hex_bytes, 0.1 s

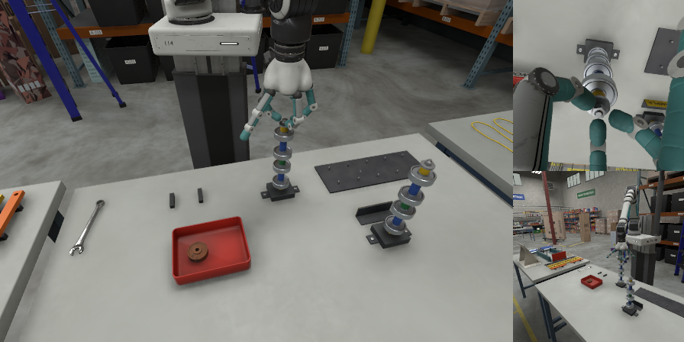R 62 335 542, 0 100 0, 84 0 -54, 21, tips 0 -18 133, 110 -35 132, 11 15 132, -11 15 133, -112 -37 129. Base. Camera 575, -1 67 74, 100 1 0

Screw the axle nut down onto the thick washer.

8057FC80180380457DDDF800800800800800800800800800800800800800800800800800800
